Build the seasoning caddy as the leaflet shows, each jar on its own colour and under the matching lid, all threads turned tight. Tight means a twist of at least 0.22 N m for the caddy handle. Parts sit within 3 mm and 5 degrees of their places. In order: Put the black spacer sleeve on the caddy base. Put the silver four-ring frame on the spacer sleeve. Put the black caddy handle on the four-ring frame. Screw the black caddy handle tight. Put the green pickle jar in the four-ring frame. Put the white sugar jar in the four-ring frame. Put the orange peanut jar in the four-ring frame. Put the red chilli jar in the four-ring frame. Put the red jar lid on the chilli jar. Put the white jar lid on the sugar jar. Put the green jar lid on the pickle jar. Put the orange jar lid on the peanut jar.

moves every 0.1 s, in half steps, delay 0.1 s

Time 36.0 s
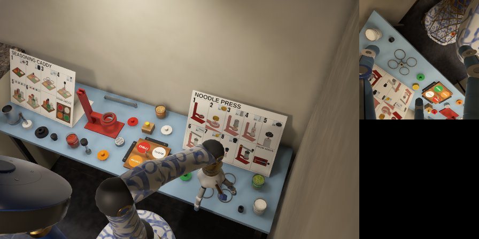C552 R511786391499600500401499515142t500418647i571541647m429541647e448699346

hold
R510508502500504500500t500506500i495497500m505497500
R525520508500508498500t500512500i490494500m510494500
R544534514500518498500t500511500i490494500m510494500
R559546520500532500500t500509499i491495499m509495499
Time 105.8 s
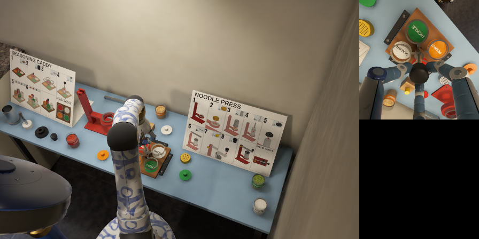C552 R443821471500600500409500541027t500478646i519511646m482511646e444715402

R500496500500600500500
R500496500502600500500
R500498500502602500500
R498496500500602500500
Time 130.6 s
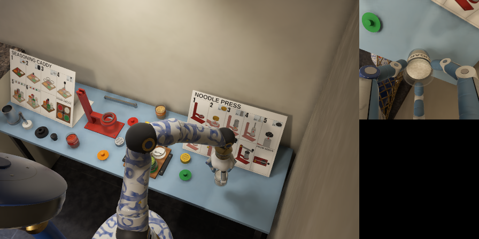C552 R521817428500600500587500451048t500468646i527516646m472516646e456713403

B530543501
B532546501
B531546500
B528542500
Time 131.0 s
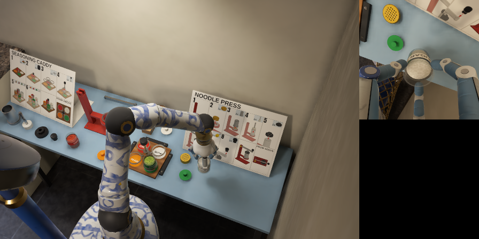C552 R503817445500600500587500451048t500468646i527516646m472516646e438713419

B524535500
B518525500
Ri486491495 B509513500
hold
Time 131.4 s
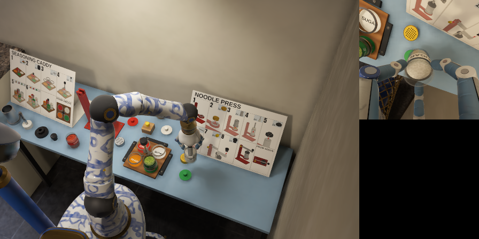C552 R493817455500600500587500451048t500468646i528516646m472516646e428713429

hold
hold
hold
hold
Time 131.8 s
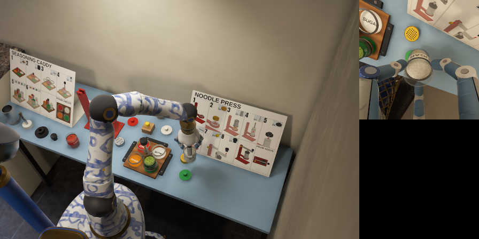C552 R493817454500600500587500451048t500468646i528516646m472516646e428713429

R496498501
R474498516
R448500531500498500500
R427500540
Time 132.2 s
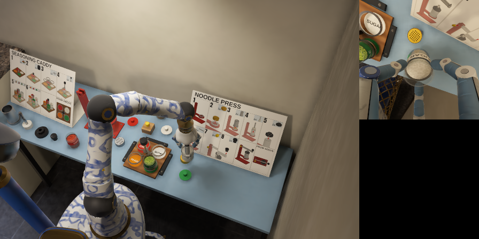C552 R487817458500600500587500452048t500468646i528516646m472516646e424712428

R417498548500496500500
R412500551
R414504550501496502500
R420520545501496502500
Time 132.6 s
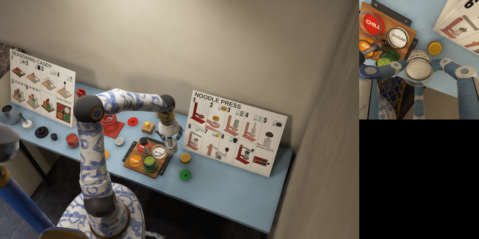C552 R468818468500600500589500454048t500468646i528516646m472516646e415710426

R429536541500496500500
R455544526
R481542510
R495526503
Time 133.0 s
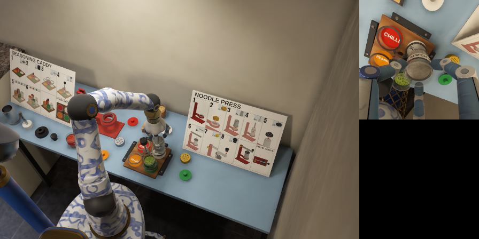C552 R458827474500600499590499456048t500468646i528516646m472516646e411714431

R500508500
hold
hold
hold
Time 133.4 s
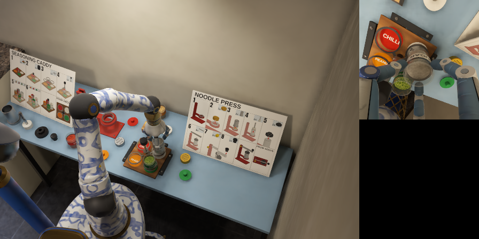C552 R458828475500600500590500455048t500468646i528516646m472516646e411714432

hold
R500498500
hold
R500498502
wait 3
R498500500
R494504499
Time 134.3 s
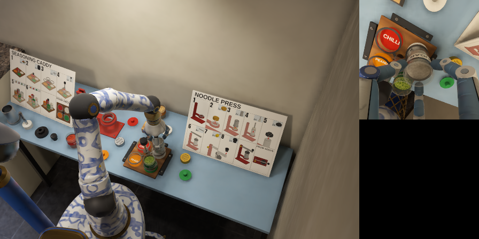C552 R458828475500600500590500456048t500468646i528516646m472516646e411714432

R492508498
R496508499
R500508500
R500510500
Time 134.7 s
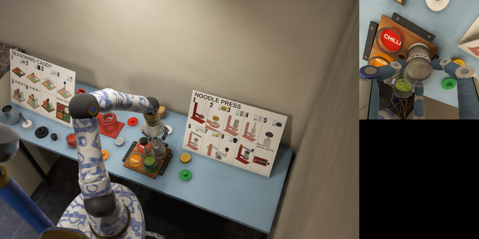C552 R457830475500600500590500456048t500468646i528516646m472516646e411715433

R500510500
R500510500
R500510500
R500510500
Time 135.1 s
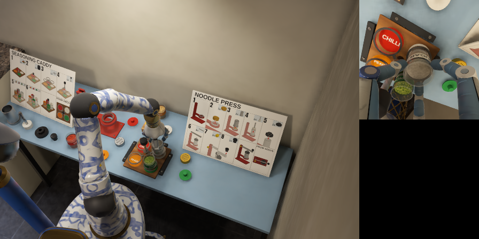C552 R457832475500600500590500456048t500468646i528516646m472516646e411716434

R500510500
R500510500
R500510500
R500510500
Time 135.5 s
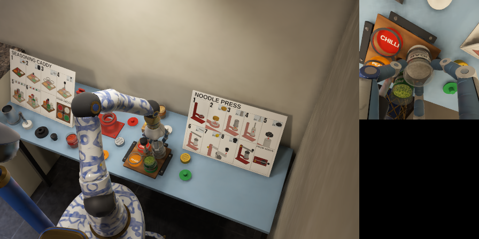C552 R457835475500600500590500455048t500468646i528516646m472516646e412717436

R500510498
R500510498
R500510500
R500508500
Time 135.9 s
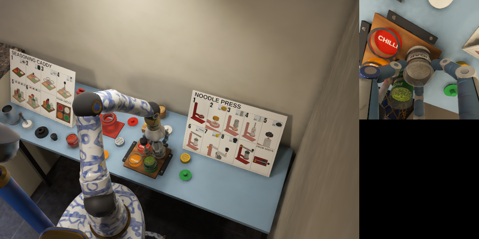C552 R457837475500600500590500456048t500468646i528516646m472516646e412718437

R500498500
hold
hold
hold
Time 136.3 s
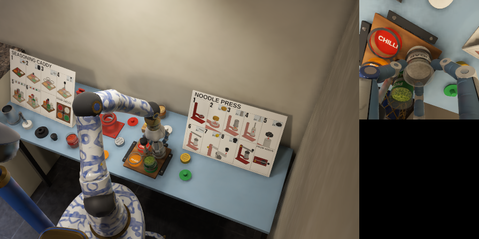C552 R457837475500600500590500455048t500468646i528516646m472516646e412718436

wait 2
R500500502t500506499i492496498m507495498
Rt500501500i499500500m501500500
Rt500499500i501500500m499500500
Rt500498500i502501500m499501500
Rt500498500i502501500m499501500
Rt500498500i502501500m499501500
Rm499501500
hold
Ri501501500
Rt500499500i502501500m499501500
Rm498501500
Rt500498500
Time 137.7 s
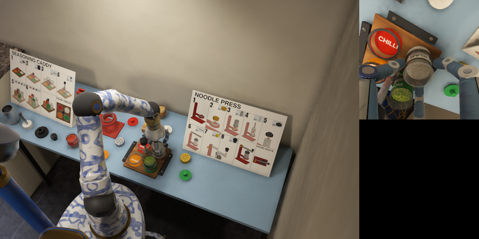C552 R456837475500600500590500456059t500463646i533519646m468519646e412718437

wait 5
R500500498
hold
hold
hold
R501478502t500496500i504502500m496502500
R502454511500496500500
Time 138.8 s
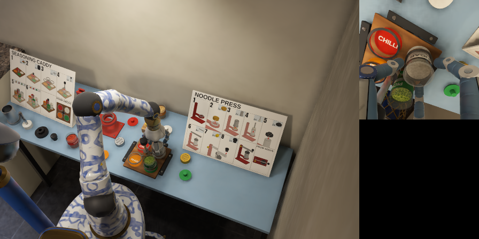C552 R457835475500600500590500455061t500461646i533519646m467519646e412717436

R499446539500476500500i503502500
R502448568499454498500
R504468587497432495500
R504486597500416492500
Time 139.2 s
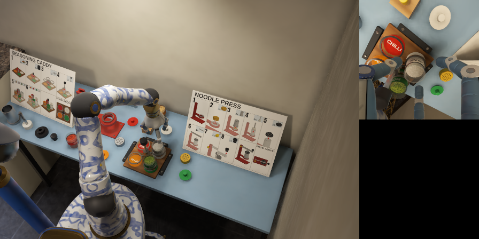C552 R457824488502600499599498488067t500458646i536521646m464521646e412717437

R503496599502408490500
R504500597504406491500
R504502596506406493500
R504502597506406493500
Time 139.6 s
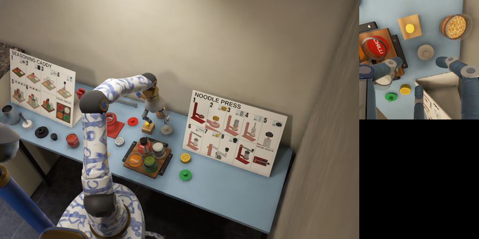C552 R458824510507600504583492556067t500458646i536521646m464521646e417725445

R505504600508412494500
R506510596507426496500
R505518575506452499500
R503522550504478501500
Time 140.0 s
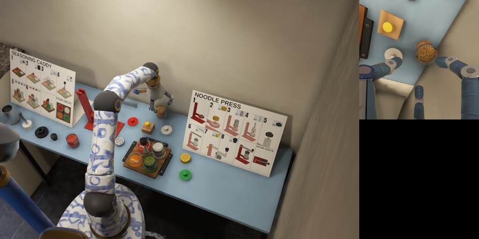C552 R459826530506599511542487590067t500458646i536521646m464521646e425736453

R501514523502492500500
R501506506
hold
hold
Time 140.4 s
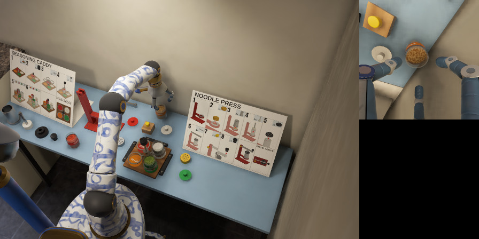C552 R460828533505599512538487591067t500458646i536521646m464521646e426740455

R496520501
R492540500
R494544501
R498538500
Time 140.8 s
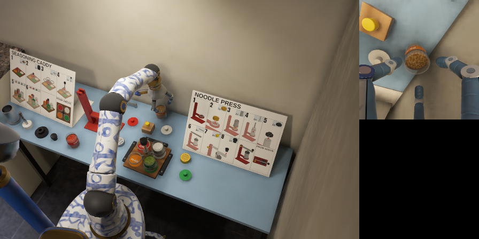C552 R459835534505599512539487591067t500458646i536521646m464521646e426742456

R500532498
R500524498
R498512500
hold
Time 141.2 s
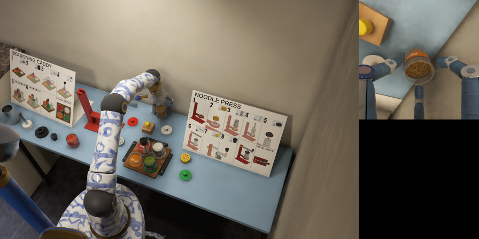C552 R458840533505599512539487591067t500458646i536521646m464521646e426744458

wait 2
Rt500505500i495498500m504498500
Rt500511500i491495500m509495500
Rt500502500i497498500m503498500
Rt500506499i491495498m509495498
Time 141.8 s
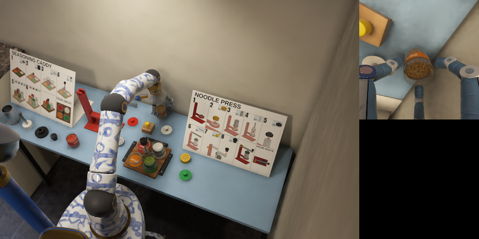C552 R458840533505599512539487591055t500465646i531518646m468518646e426744458

Rt500499500i498498500m502499500
Rt500499501i497498501m503498501
Rt500502500i498499500m501499500
Rt500508498i491495497m508495498
Rt500513496i485491494m514492495
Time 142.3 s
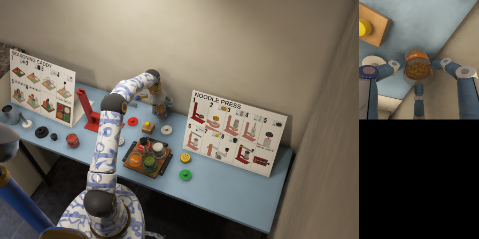C552 R458840533505599512539487591050t500465646i528516646m472516646e426744458

Rt500513496i484491493m515492494
Ri485491494
hold
hold
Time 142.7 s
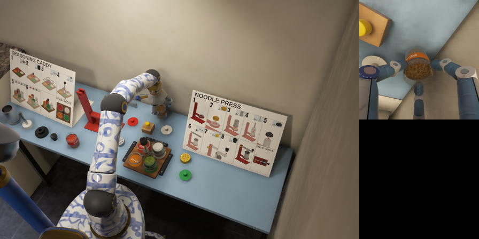C552 R458840533505599512539487591048t500466646i527516646m473515646e426744458

R500474500
R500448500500502500500
R499420496500510500500
R496404491500520500500
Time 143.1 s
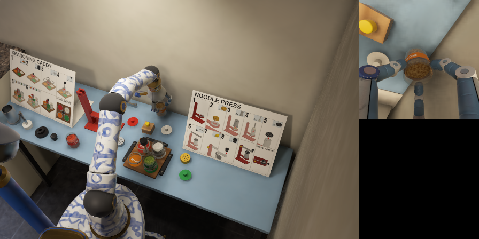C552 R458830533506599512542487590048t500466646i527516646m473515645e425740455

R482404471500530500500e463444467
R469418448500536500500
R458446426500540500500
R451472412498544500500
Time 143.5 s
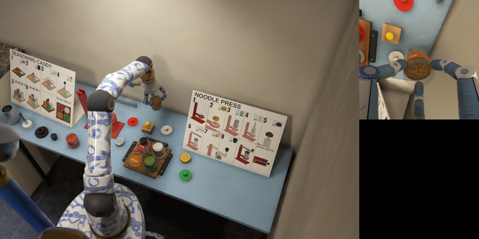C552 R452813522509599512564486576048t500466646i527516646m473515645e416725445

R446488405498544500500
R445496403498546501500
R445500403498546501500
R444500405498542500500
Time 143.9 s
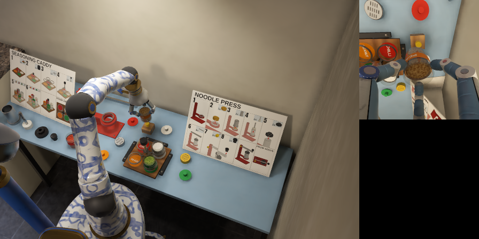C552 R440811501512599508586486550048t500466646i527516646m473515645e406713429

R444498405496540499500
R446500405496536501500
R453500419498528501500
R465500438498520501500
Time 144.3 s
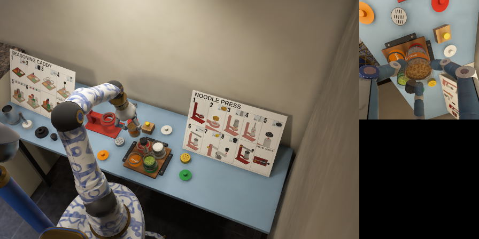C552 R429811482513599504596486526048t500466646i527516646m473515645e403705413

R481500467
R494500490498502500500
hold
hold
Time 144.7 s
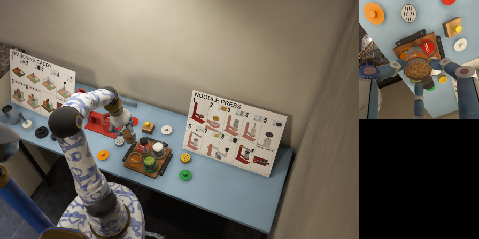C552 R427811477513599503597486522048t500466646i527516646m473515645e403704410

B499500500
B491497500
B480492500
B473489500
B475490500
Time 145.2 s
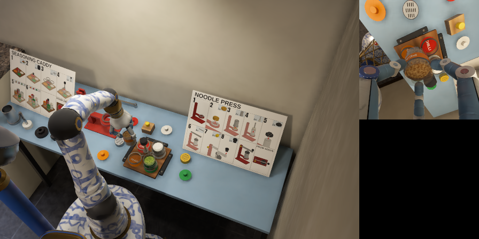C552 R428811471513599503597486522048t500466646i527516646m473515645e405704402

B486495500
hold
hold
hold
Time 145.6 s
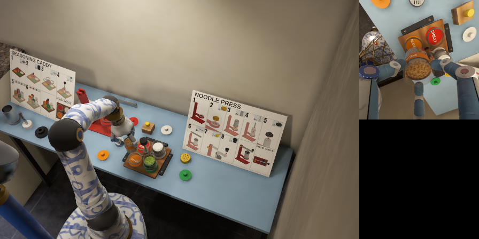C552 R429811466513599503597486522048t500466646i527516646m473515645e406704398

hold
hold
R500520500
R500540500
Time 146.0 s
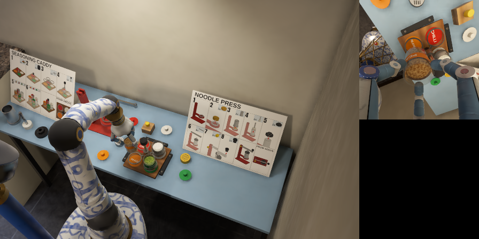C552 R429812466513599503597486522048t500466646i527516646m473515645e405704399

R500554502
R500558500
R500546498
R500532498
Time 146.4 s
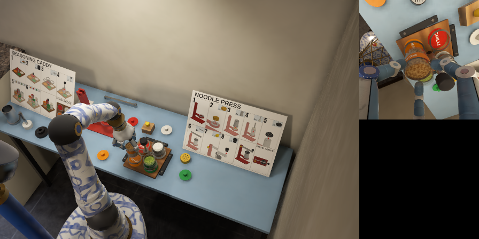C552 R429824466514599502597486522048t500466646i527516646m473515645e402708407

R500516498
R500504500
hold
hold
R500500500
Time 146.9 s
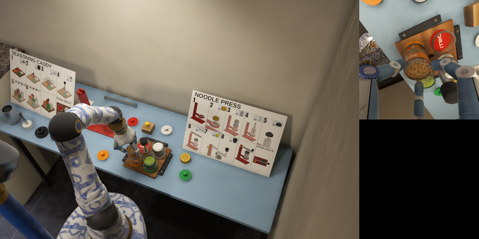C552 R429827466513599503597486522048t500466646i527516646m473515645e402709409

R500506498
R503510497
R502510499
R500508498i486493495
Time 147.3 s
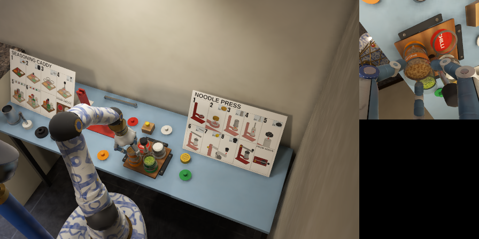C552 R430829465513599503597486522048t500466646i527516646m473515645e402709410

R498510500
R500510500
R500510500
R500510498
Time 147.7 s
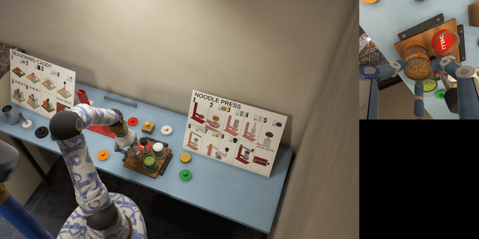C552 R429832465513599503597486522048t500466646i527516646m473515645e401710411

R500510500
R500510500
R500510500
R500510500
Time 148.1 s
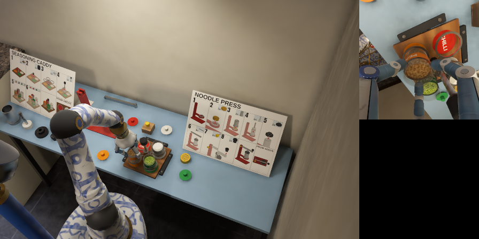C552 R429834465514599503597486522048t500466646i527516646m473515645e401711413

R500510500
R500510498
R500510498
R500510500
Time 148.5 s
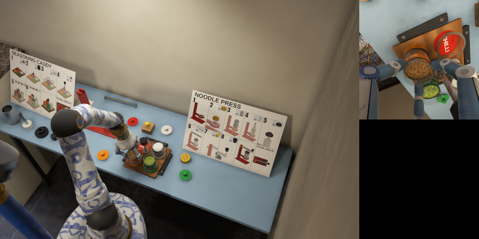C552 R429837465514599503597486522048t500466646i527516646m473515645e401712415

R500508500
R500498500
hold
hold
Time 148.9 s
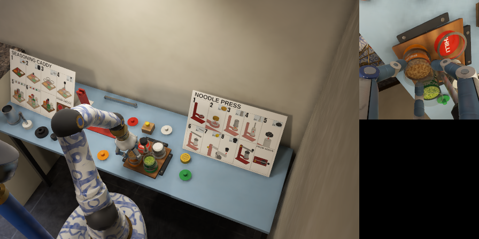C552 R429837465513599503597486522048t500467646i527516646m473516645e401712415

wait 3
R500500500t500509497i489493496m512494496
Rt500503499i496497499m505498499
Rt500499500i501500500m499500500
Rt500499500i501501500m499500500
Rt500498500i501501500m498500500
